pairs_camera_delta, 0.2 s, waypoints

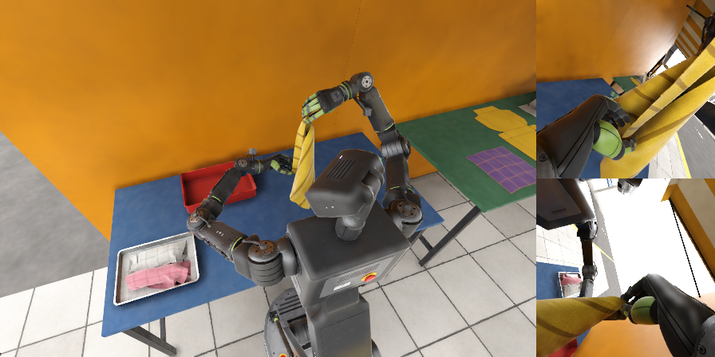R 144 -217 922, -73 40 56, -48 29 -83, 0, tips 14 49 123, 23 54 126, 1 50 127, -12 47 122, -28 49 109. L 106 -41 1112, 89 45 -9, -41 68 -61, 28, tips 15 -25 124, 21 -68 125, 4 -68 125, -12 -69 122, -27 -71 109. Base. Camera 1909, -2 -67 -74

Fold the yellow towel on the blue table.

R: position x=+0 y=+0 z=+0 rotation rx=+0.0 ry=+0.0 rz=-0.1 thumb thumb_x=+5 thumb_y=+29 thumb_z=-17 index index_x=-5 index_y=-22 index_z=-11 middle middle_x=+4 middle_y=-13 middle_z=-7 ring ring_x=+0 ring_y=+0 ring_z=+0 little little_x=+0 little_y=+1 little_z=+0 | L: position x=+10 y=+7 z=-1 rotation rx=+0.0 ry=+0.0 rz=+0.0 thumb thumb_x=+0 thumb_y=+0 thumb_z=+0 index index_x=+0 index_y=+0 index_z=+0 middle middle_x=+0 middle_y=+0 middle_z=+0 ring ring_x=+0 ring_y=+0 ring_z=+0 little little_x=+0 little_y=+0 little_z=+0 | base forward=+0 left=+0 turn_left=+0.0
